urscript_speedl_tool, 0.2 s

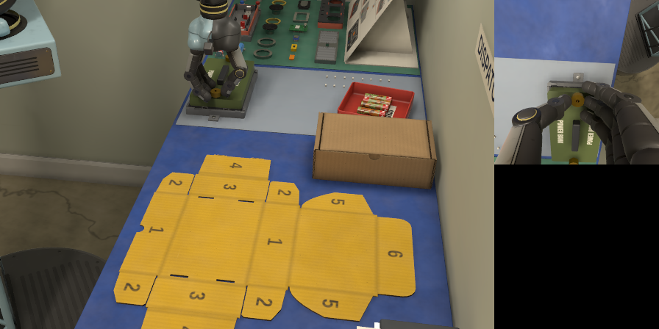R -71 722 1367, 0 100 0, -99 0 16, 21, tips 0 -21 176, 30 17 177, 0 23 179, -30 18 178. Base. Camera 1610, 0 57 82, 100 0 0

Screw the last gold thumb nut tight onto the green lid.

speedl(in_tool([0.004, -0.003, -0.007, 0.00, 0.00, -0.06]), a=5)
rq_move(244)
set_thumb([0.000, -0.032, 0.010])
set_index([0.000, 0.014, 0.003])
set_middle([0.000, 0.028, 0.008])
set_ring([0.000, 0.013, 0.003])
set_base([0.000, 0.000, 0.00])
